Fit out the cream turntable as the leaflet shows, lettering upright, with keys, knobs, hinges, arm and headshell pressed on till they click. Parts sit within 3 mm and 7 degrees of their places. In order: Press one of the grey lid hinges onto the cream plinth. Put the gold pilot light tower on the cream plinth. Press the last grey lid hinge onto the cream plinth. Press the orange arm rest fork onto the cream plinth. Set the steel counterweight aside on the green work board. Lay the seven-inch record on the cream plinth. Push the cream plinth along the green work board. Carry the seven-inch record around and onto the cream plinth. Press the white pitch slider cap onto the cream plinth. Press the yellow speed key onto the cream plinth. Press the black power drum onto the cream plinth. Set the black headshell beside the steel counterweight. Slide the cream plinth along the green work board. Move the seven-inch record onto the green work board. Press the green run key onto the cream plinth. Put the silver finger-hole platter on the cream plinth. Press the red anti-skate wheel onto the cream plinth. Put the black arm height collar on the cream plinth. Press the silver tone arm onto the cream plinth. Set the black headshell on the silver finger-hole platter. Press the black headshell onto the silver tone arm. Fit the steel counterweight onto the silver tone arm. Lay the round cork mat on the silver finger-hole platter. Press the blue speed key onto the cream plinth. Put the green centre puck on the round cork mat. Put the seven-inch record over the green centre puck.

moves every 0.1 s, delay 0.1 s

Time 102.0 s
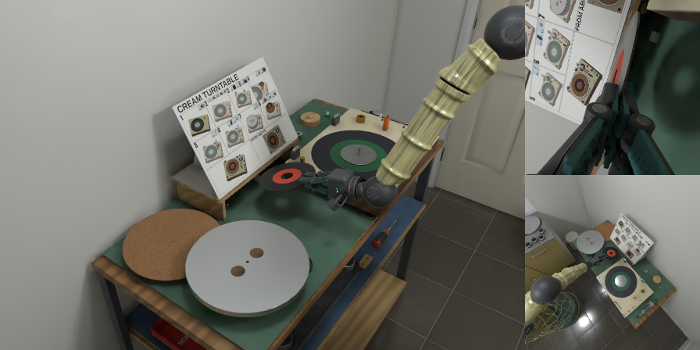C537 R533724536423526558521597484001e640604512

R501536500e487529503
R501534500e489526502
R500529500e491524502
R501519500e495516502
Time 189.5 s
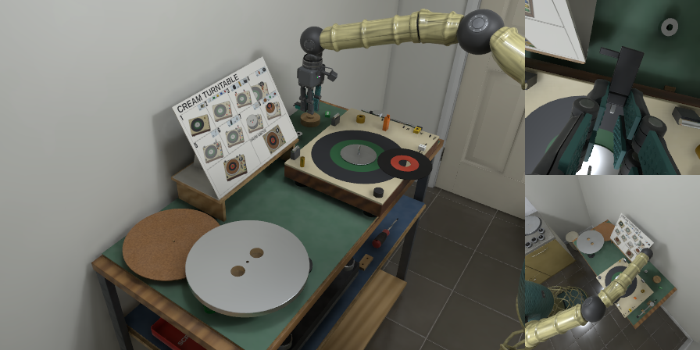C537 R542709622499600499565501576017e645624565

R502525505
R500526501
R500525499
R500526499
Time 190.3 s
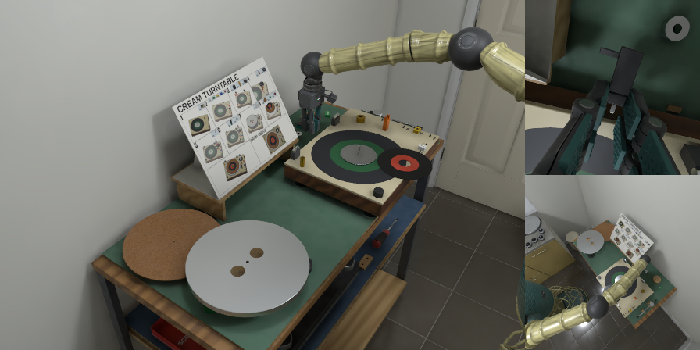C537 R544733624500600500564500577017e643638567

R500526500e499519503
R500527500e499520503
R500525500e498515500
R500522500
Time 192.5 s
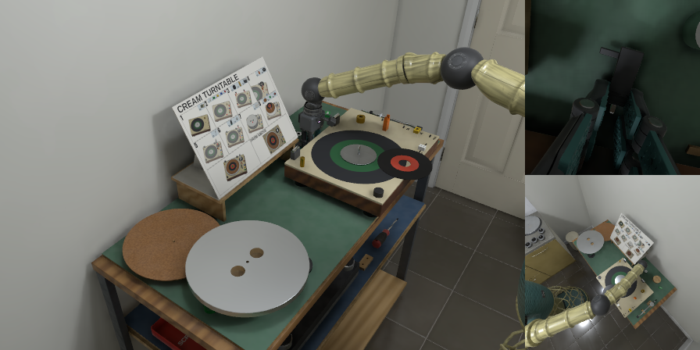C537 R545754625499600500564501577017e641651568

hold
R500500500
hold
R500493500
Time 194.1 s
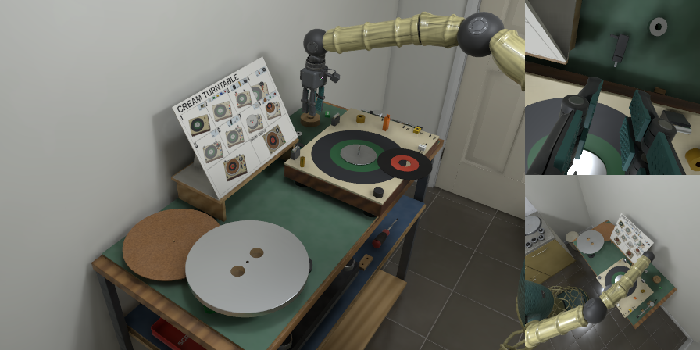C537 R544712625498600500564501577030e647626567

hold
hold
B500500496
B500500483
B500500465
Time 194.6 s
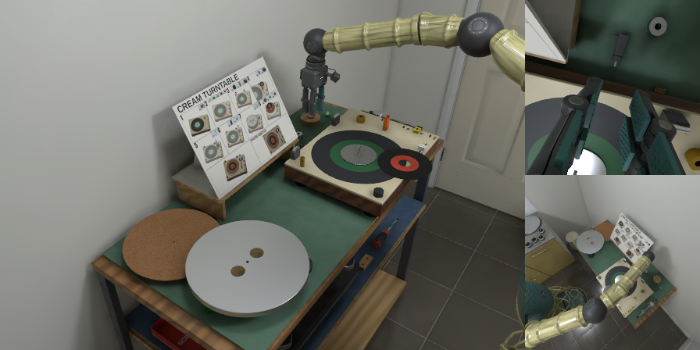C537 R545712626499600500565501576030e648626567

R504499502 B500500450
B500500440
R502500501 B500500436
R500500499 B500500438
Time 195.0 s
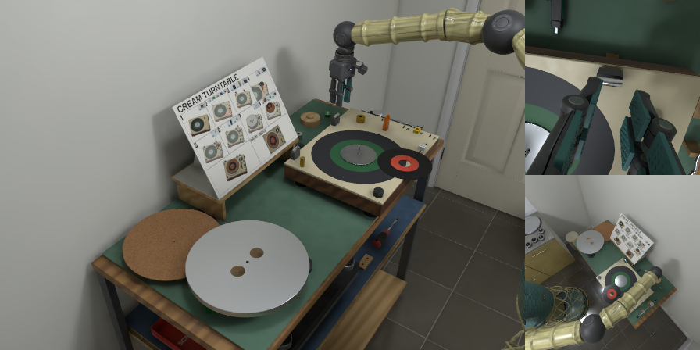C537 R582712647499600500576501565030e677626572

B500500446
B500500458
R498499499 B500500475
R497500499
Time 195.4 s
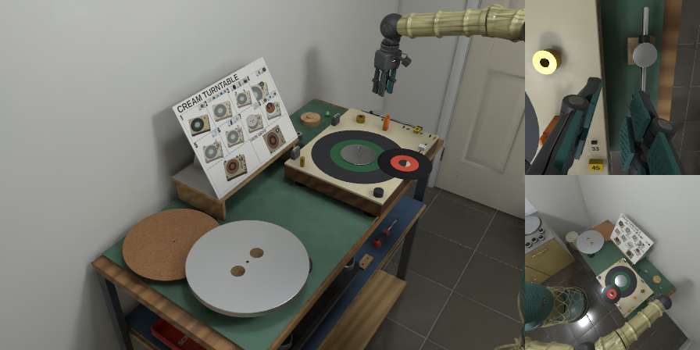C537 R615712659498600500584501554030e695626572

R495500498
hold
hold
hold
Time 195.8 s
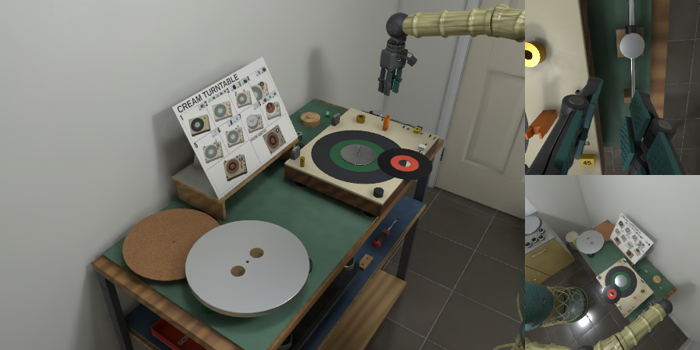C537 R618712659499600500585501553030e697626572

hold
hold
hold
hold
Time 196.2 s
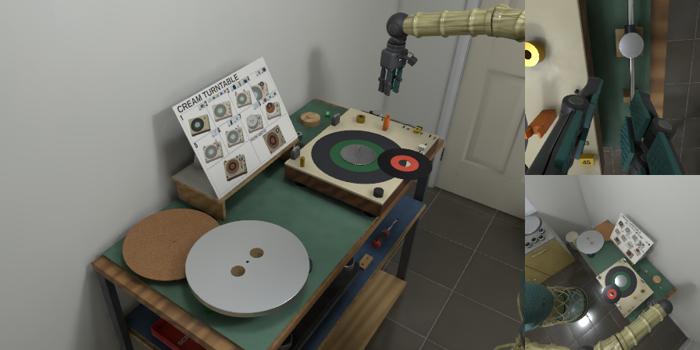C537 R618712659499600500585501553030e697626572

hold
R507506492497493503500
R514513484493486506500
R521518480490481509500
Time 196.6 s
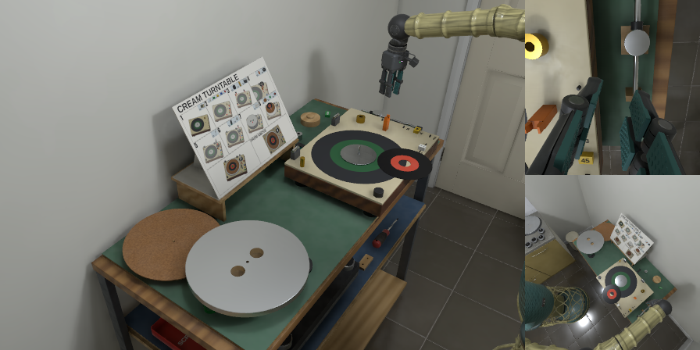C537 R619713657496600497581505558030e699626572

R522523478489478511477
R517524482492483510500
R510523488495490506500
R505522493497495502500
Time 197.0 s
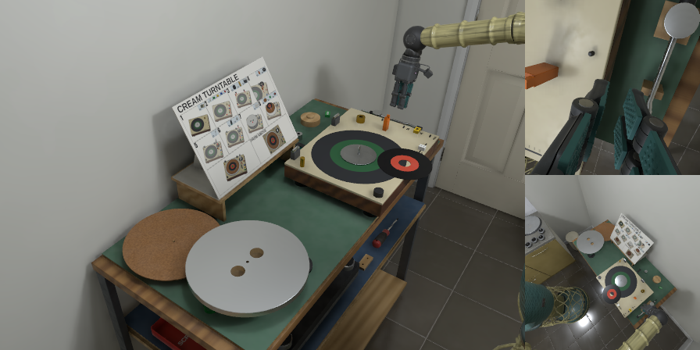C537 R627723649485597483562523575007e715630577

R503524496e505516503
R501523498
R501523499
R499522500
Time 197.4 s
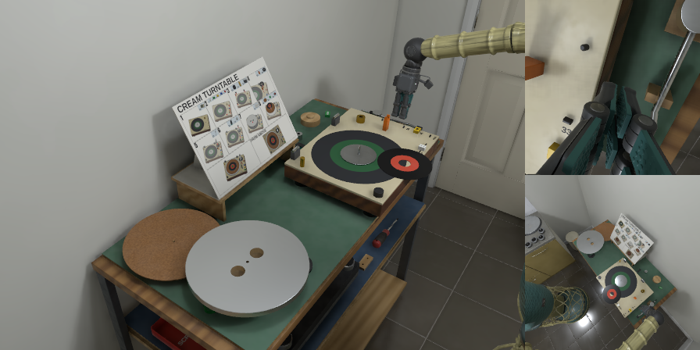C537 R629733648485597480559525577004e717636578

R499519500
R500511499
hold
R500499500
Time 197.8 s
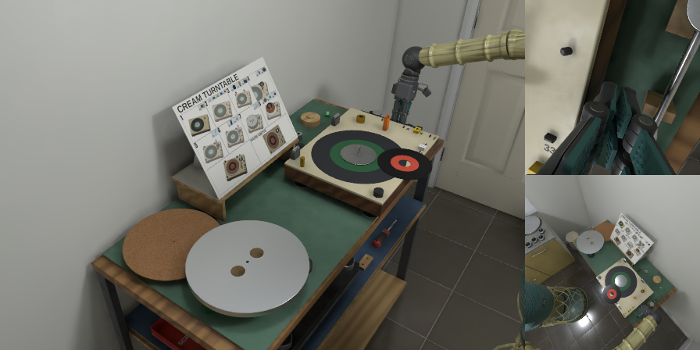C537 R629740648485597480559525577004e716641579

hold
R499500499
R497500495501500501500
R494499492
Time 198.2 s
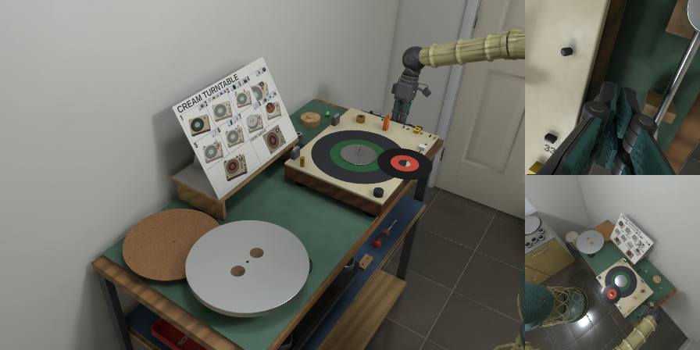C537 R628740647485597481559524577004e716641579

R493499491
R493500492
R494501491
R493501490
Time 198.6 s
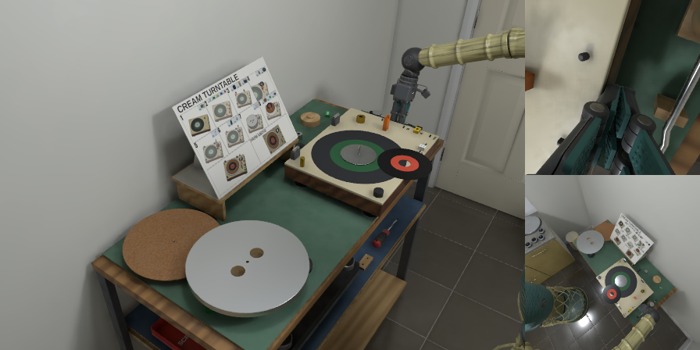C537 R626739645484597482559524577002e717639579

R492502488
R490502485
R487502482
R485502479
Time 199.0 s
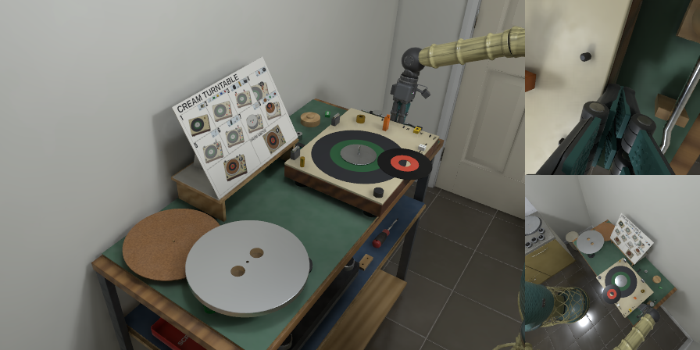C537 R626739645484597483559523577002e717637578

R483502476
R481503474e497501500
R479503473
R478503472
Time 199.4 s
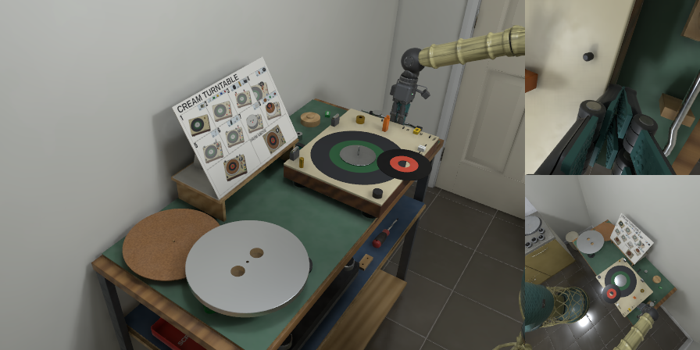C537 R626739643485598484559522577005e716636578

R477503471
R475503470
R473504468
R472504467
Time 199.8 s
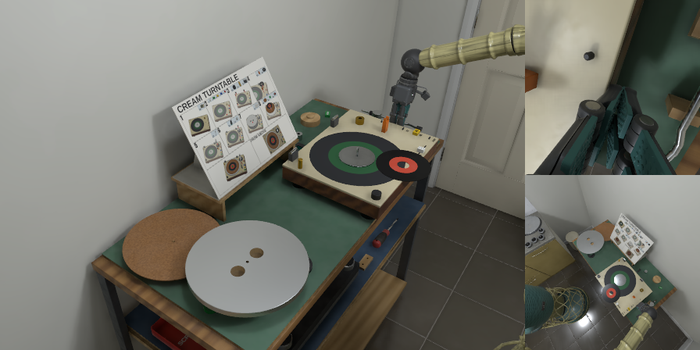C537 R625739641485598484560521577005e714634577

R471504466
R469504465
R468504465
R467504465
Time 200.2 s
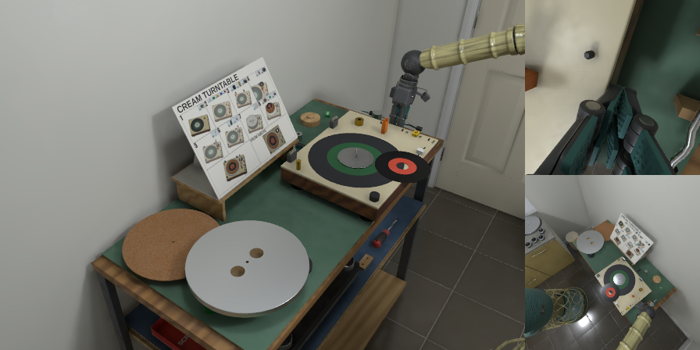C537 R624739638485598485560521577005e708632576

R490498494501500499505 B500500500
hold
hold
hold
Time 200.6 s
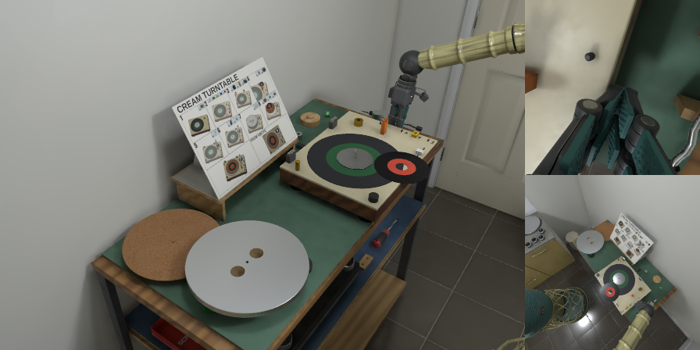C537 R623738638487598488561517578008e705630575

R495500495498500502496
R497501496
R501501497
hold
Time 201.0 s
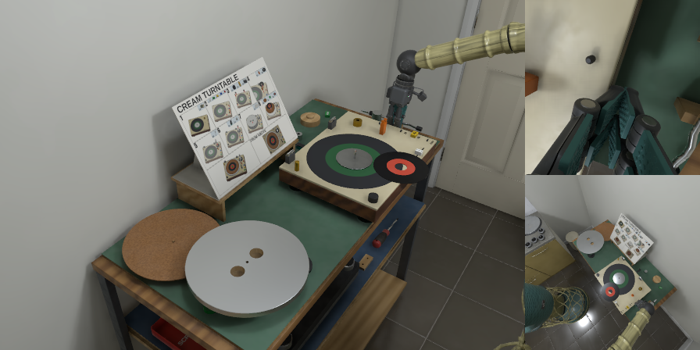C537 R621738638488599488560517578008e712631576

R505502498
hold
R502502498
R502502500497501501500
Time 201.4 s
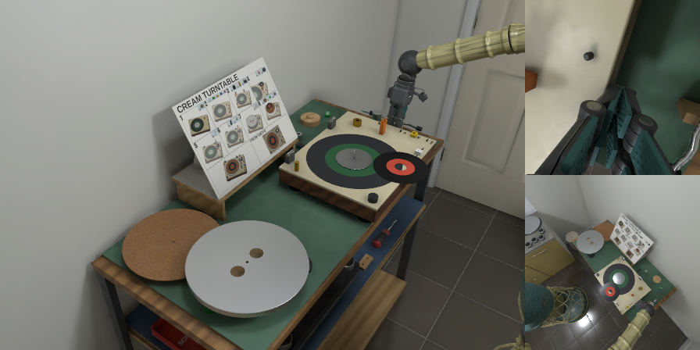C537 R622738638486598486560519578005e715632577

R505506502493501503500
R505507502494500503500
R501504499
R495499494
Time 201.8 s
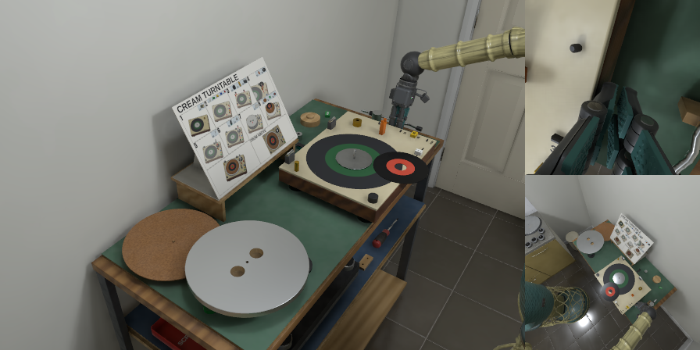C537 R624741638483596480560526576006e717636578

R493498492500500500504
R492498491499500500504
R491499489
R491499488
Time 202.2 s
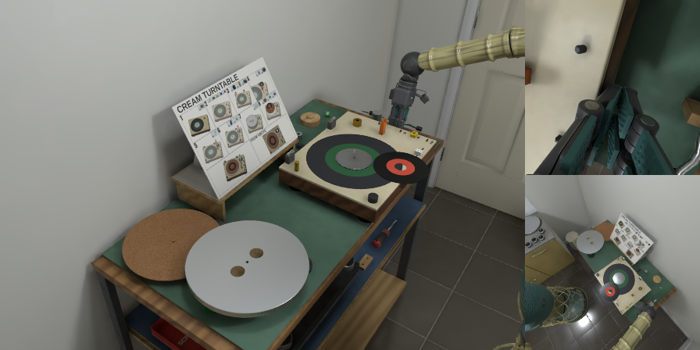C537 R623740638483596480560526575006e717636578

R489500486
R487500483e497501500
R485500481
R483500479500500500503
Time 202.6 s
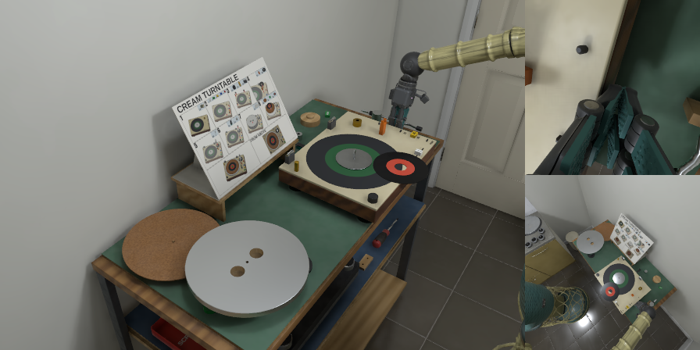C537 R623740637483597480560526575006e717636578

R482500478500500500503
R481500477499500500503
R480500476499500500496
R480503477
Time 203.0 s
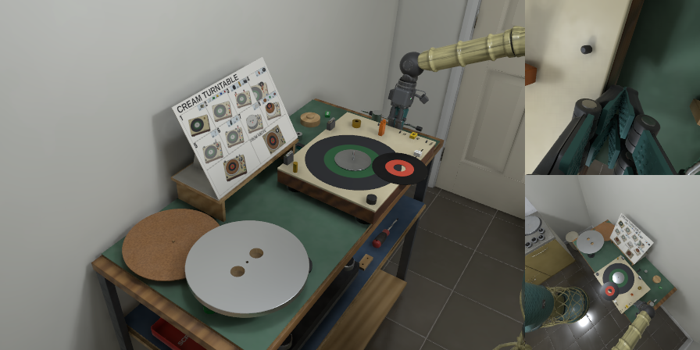C537 R622740635483596480560526576008e717635578

R482503480
R483505480
R482505478
R481505477
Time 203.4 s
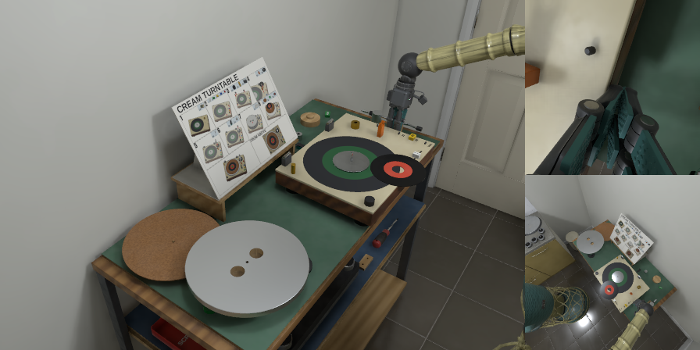C537 R620739633484597481560525576006e715633577

R480505476
R480505475
R478505474
R478505475
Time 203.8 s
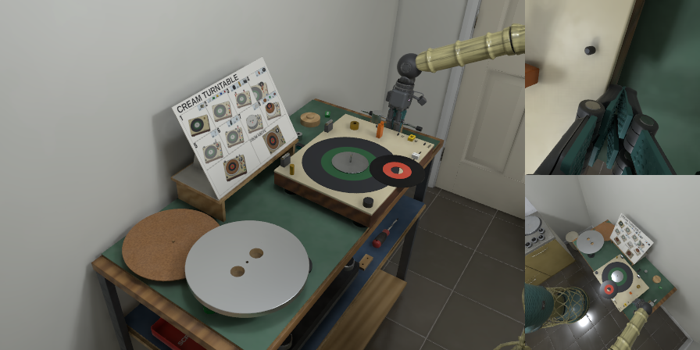C537 R619739631485597482561523576005e713631576

hold
hold
hold
R482505481
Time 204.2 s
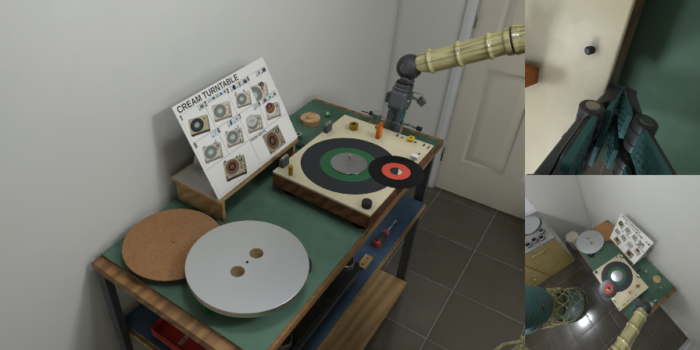C537 R618739630484597482561524576005e711631576

hold
hold
hold
hold
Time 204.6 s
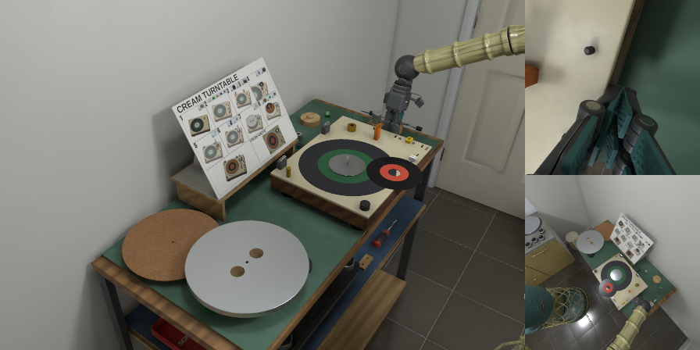C537 R616739628485597482560524576005e710631576

hold
R492505488
R490505486
R489505484
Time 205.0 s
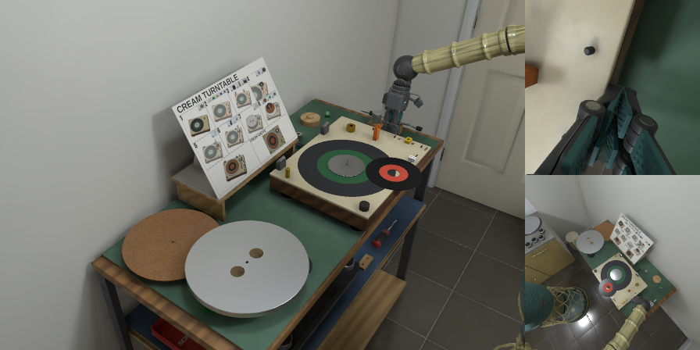C537 R615739628485597482560523576005e713631576

R487505482
R485505479
R483505477
R482505475
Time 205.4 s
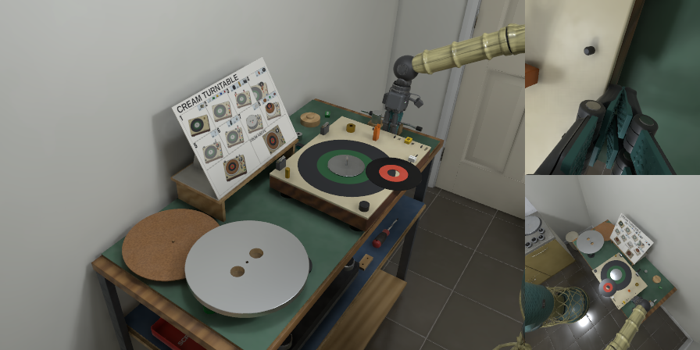C537 R615739627484597481560524576005e713630576

R483505478
R483505480
R484505481
R485505482
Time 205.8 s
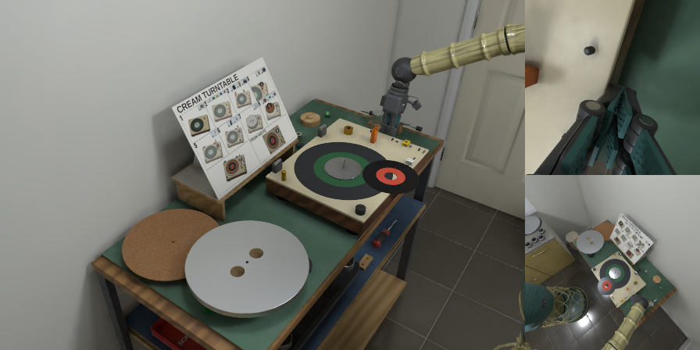C537 R612739623485597482561524576005e712629576

R487505482e499507502
R487505482
R485505480
R484505478
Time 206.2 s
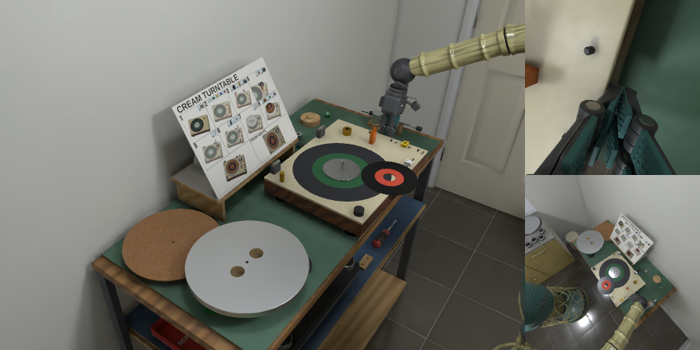C537 R611739622484597482561524576005e712629576

R482505476
R482505477
R484505480
R485505481
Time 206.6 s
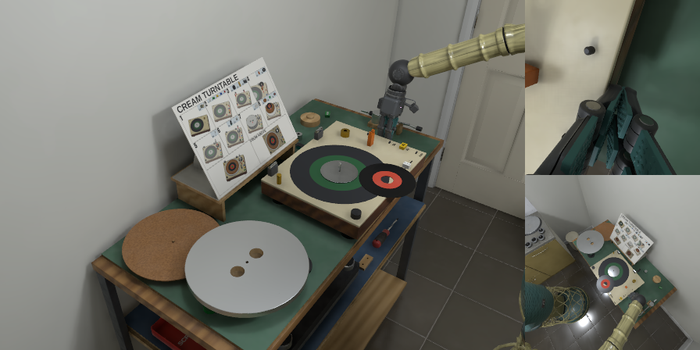C537 R609739619484597482561524576005e710629575

R486505482
R486505482
R486505482
R486505483498499501500
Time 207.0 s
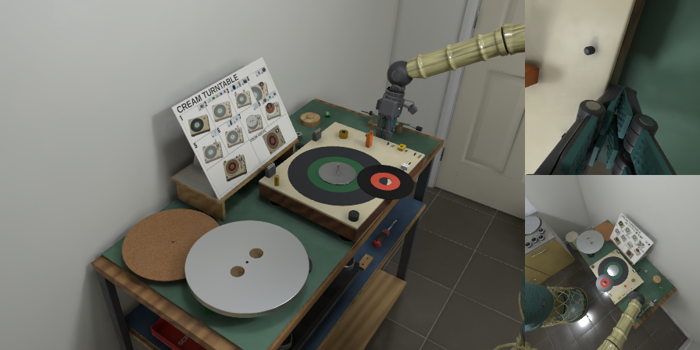C537 R607739617484597482561524575005e710628575

R487505483
R487505483
R486505483
R486505482
R484505481
R482505478
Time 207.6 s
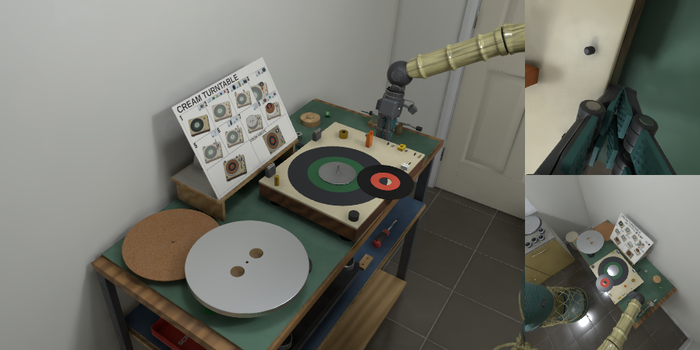C537 R607739617484597482561524575005e709627575

R480505477
R481505477
R483505480
R484505482
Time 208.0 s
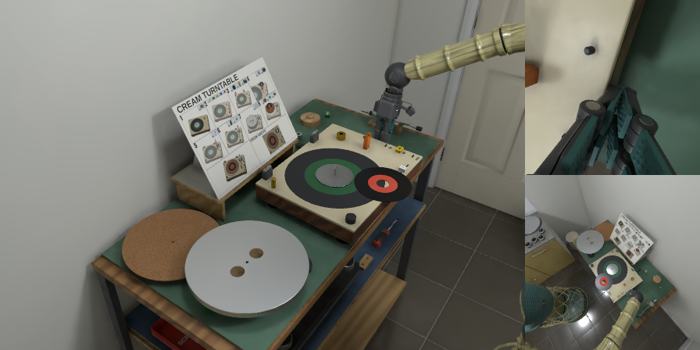C537 R605739614484597482561524575005e707627574

R485505482
R486505483
R486505483
R485505482
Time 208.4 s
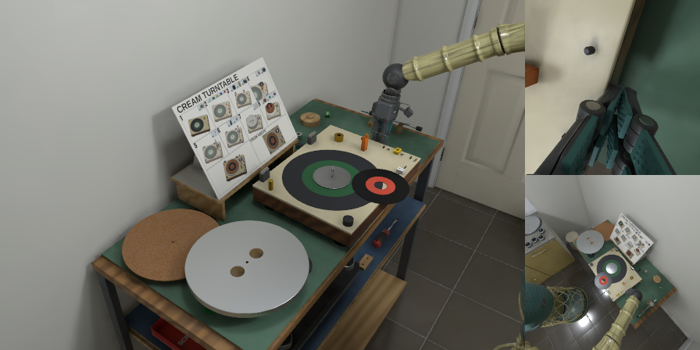C537 R603739612484597481561524575005e706626574

R484505481
R482505479
R480505477e492507500
R479505476e493507500
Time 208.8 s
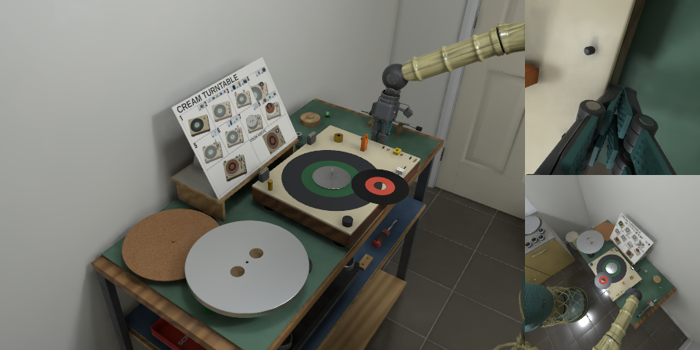C537 R601739610484597482561524575005e705626574

R482505480e495506500
R485505482e495505500
R486505483e494505500
R486505483e494506500
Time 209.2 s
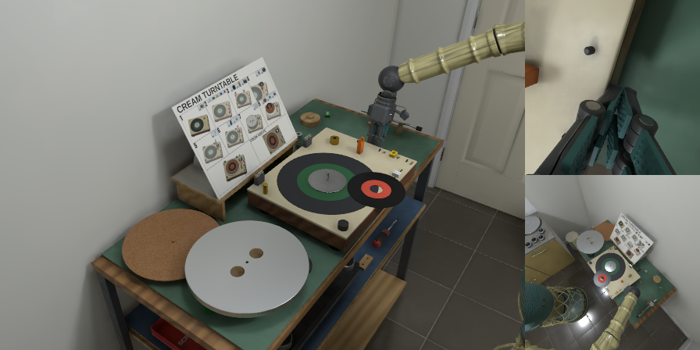C537 R598739607484597482561524576005e704626573

R484505481
R483505479
R481505478
R481505478
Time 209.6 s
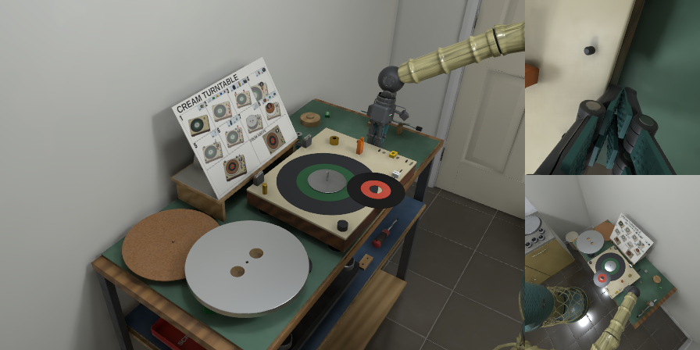C537 R597739606484597482561524575005e703626573

R482505480
R485505482
hold
hold
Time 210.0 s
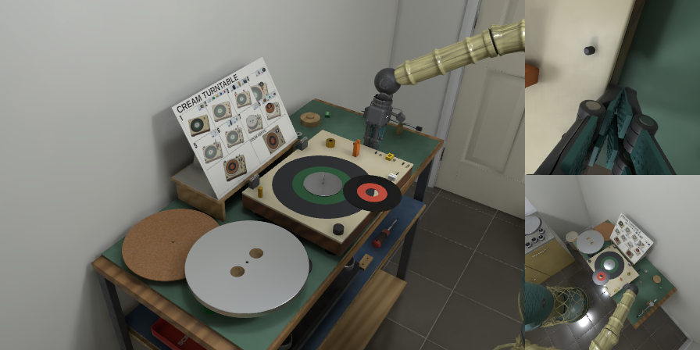C537 R594739603484597481561524576005e700625572

R497505493
R504503499
R505494500
R503482500
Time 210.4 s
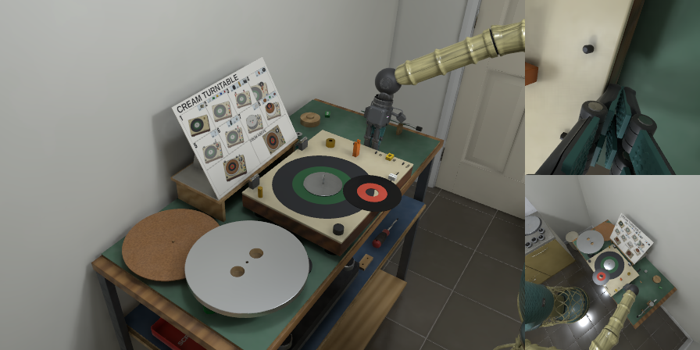C537 R595739603484597480560526576003e701626573

R502466500e510484498
R501457500e511479496
R501455500e509477494
R500459500e507480494
